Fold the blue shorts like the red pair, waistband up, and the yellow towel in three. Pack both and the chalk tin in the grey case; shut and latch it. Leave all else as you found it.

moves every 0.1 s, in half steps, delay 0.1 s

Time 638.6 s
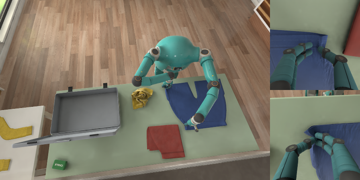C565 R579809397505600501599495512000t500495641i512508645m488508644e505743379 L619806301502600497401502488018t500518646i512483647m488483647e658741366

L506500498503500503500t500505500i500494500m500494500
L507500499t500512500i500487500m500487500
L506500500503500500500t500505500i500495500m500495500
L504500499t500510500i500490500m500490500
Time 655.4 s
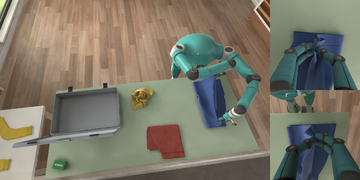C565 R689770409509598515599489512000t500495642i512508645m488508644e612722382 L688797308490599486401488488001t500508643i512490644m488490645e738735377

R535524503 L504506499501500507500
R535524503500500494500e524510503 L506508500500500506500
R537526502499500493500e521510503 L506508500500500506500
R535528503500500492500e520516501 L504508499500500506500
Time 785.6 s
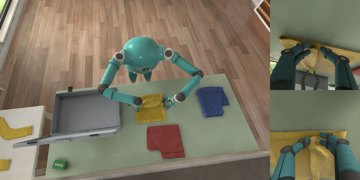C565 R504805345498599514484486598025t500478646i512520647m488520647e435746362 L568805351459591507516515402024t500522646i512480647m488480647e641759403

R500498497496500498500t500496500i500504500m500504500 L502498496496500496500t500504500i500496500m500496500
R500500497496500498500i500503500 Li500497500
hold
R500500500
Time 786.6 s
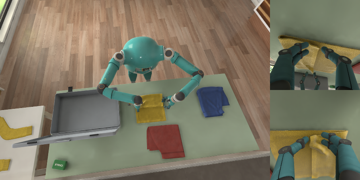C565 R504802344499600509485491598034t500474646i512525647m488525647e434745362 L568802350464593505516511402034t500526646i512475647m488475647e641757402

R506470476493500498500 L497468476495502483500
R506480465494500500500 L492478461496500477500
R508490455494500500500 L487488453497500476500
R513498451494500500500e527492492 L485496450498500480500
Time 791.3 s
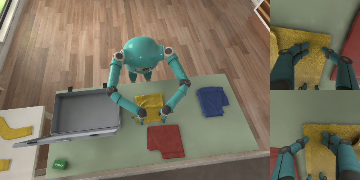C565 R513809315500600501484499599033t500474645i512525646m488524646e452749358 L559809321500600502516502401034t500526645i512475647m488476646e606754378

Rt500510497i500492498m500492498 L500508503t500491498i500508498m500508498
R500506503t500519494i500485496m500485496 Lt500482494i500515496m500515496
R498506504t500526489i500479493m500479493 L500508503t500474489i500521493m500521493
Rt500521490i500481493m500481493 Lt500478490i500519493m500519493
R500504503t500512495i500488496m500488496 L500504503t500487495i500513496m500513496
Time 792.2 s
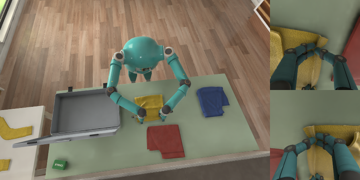C565 R513809316500600501484499599000t500493640i512509643m488509644e451750358 L559810322500600502516502401000t500507640i512492643m488492643e607755378

Rt500509497i500492497m500492497 Lt500489496i500510497m500510497
R498508504 L501510504t500490496
R500508506t500515493i500487495m500486495 L500510506t500485492i500514494m500514494
R500508506t500515492i500486494m500486494 L500508506t500484492
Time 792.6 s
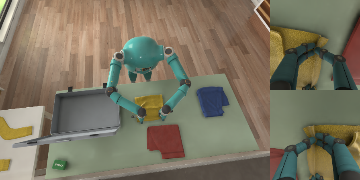C565 R513809317500600501484499599000t500493641i512508644m488508644e451750358 L559809322500600501516501401000t500507641i512493644m488493644e608755378

Rt500517491i500484493m500484493 Lt500482491i500515493m500515493
R498508504t500518490m500484492 L501510504
R498508504i500484493 L501508504m500516493
Lt500482490i500516492
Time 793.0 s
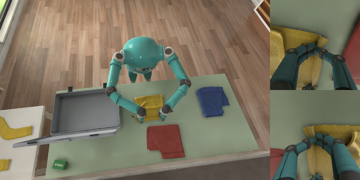C565 R512809317500600501484499599000t500493641i512507644m488507644e451750358 L559809323500600501516501401000t500507641i512493644m488493644e608755378

Rt500519490 L500510503m500516492
Rm500484492 Lm500516492
L501508501
Ri500484492
Rm500483492
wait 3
R500500503 L500502503500500500500
R500494503499500501500 L500494503
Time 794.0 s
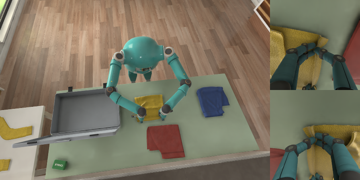C565 R512809318500600501484499599000t500493642i512507644m488507645e450750358 L559809323500600502516501401000t500507641i512493644m488493644e608755378

R500484503t500519489 L500484503499500501500
R500474503497500500500i500483492 L500474503497500500500
R500466503496500498500 L500468503496500498500
R500464506496500498500 L500464506494500500500
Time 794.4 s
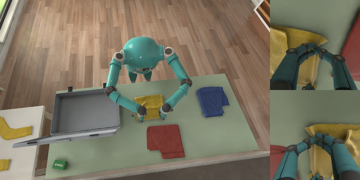C565 R512805318500600499484501599000t500494642i512507645m488508645e450748358 L559805323500600500516500401000t500506641i512493644m488493644e609753379

R500466508497500500500 L500464508494500500500
R499466511496500501500 L499466511
R499466514494500500500 L499468514494500500500
R499468517492500500500 L499468517492500500500
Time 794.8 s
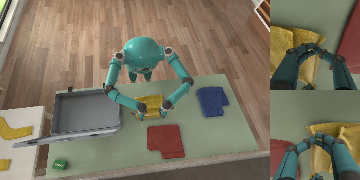C565 R512797320500600496484504599000t500494642i512507645m488508645e448744359 L559797325500600496516496401000t500506641i512493644m488493644e611749379

R500472521492500500500 L499472520492500500500
R499476525492500500500 L499476525492500500500
R498480528493500498500 L498480528493500498500
R497480530493500498500 L497482530493500498500
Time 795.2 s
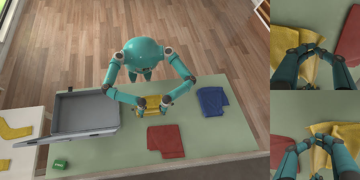C565 R512792325501599489484511598000t500494642i512507645m488508645e444741360 L559792330501599489516489402000t500506641i512493644m488493644e616747382

R498482531493500498500e484482506 L495484531492500500500
R500486533492500500500 L497484532492500500500
R498490534492500500500 L497488532494500500500
R497492535493500498500 L498492534493500498500
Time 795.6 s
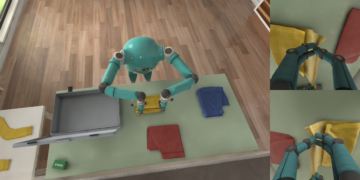C565 R512788332502598483484517597000t500494642i512507645m488507645e440738361 L558788337502599483516483403000t500506641i512493644m488493644e620745384

R498496537493500498500 L497498535490500498500
R498502537489500499500 L497502535489500499500
R499506535489500499500t500520489 L497506535489500499500
R498508534490500498500 L498508534489500499500
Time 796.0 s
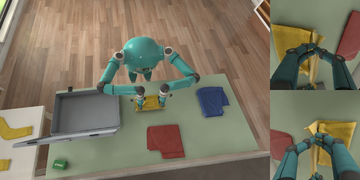C565 R511787340503597475484525596000t500493642i512507645m488507645e436737362 L557788345503597476515475404000t500507641i512493644m488493644e624744386

R497510535490500498500 L497510535489500499500
R497512535489500499500m500482491 L495512534490500498500
R498516534489500499500t500520488i500482491 L497516532490500498500
R498518534489500499500 L498518531489500499500
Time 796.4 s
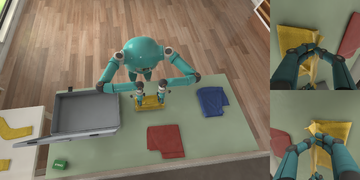C565 R510790347504594467485533593000t500494642i512507645m488508645e434737363 L557790352504594467515467407000t500507641i512493644m488493644e626745388

R497520532489500499500 L498518531489500499500
R498520531489500499500 L497518530489500499500
R498522528492500500500 L497522527490500498500
R499526525492500500500 L499526525490500498500
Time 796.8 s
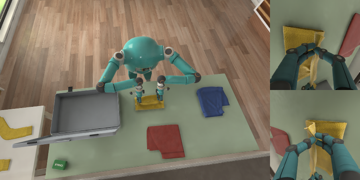C565 R510794354505591459485541590000t500494642i512507645m488508645e434739363 L556794358505591459515459410000t500507641i512494644m488493644e628747389

R499530523492500500500e506512495 L499530523493500498500
R499530520493500498500 L499530520493500498500e499514499
R501528516494500500500 L499528514493500498500
R499528514494500500500 L499526511494500500500
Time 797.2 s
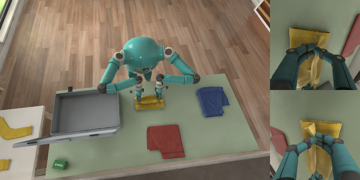C565 R509800358506588454486547587000t500494642i512507645m488507645e436742362 L556800363506588453514453413000t500507642i512494644m488493644e627751389

R499524511 L501524510497500500500
R498516507497500500500 L500516508497500500500
R500508503497500500500 L498508504
hold
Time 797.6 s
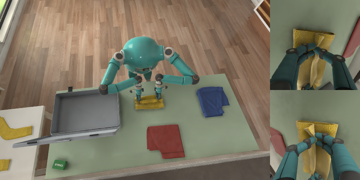C565 R509804360506587451486549586000t500494642i512507645m488507645e437746361 L556804365506587451514451414000t500507642i512494644m488493644e627754389

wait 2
Rt500516491i500485493m500485493 Lt500484491i500514493m500515493
R500498500503500500500t500515492i500487494m500487494 L500498500503500500500t500486494i500512495m500512495
R500498500506500500500t500510495i500491496m500491496 L500498500504500502500t500491496i500508496m500509496
R500498500507500502500t500499500i500500499m500500499 L500498500506500500500t500493497i500507497m500507497
